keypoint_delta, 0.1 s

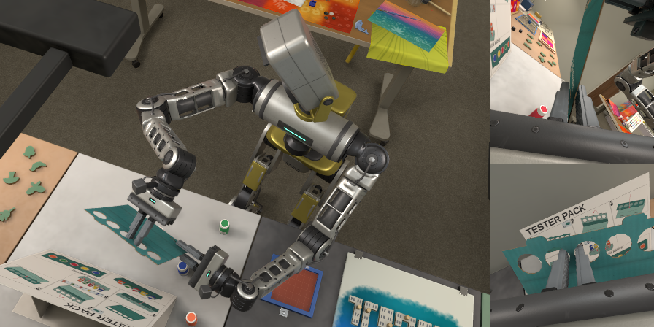R -185 910 315, -48 53 -70, -82 0 57, 12. L -89 1029 335, -82 1 57, 47 -55 69, 12. Base. Camera 1240, 7 86 50, 100 -8 0

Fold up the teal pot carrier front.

R500500500496500502504500497 L488500508500500500500500500 B500500500
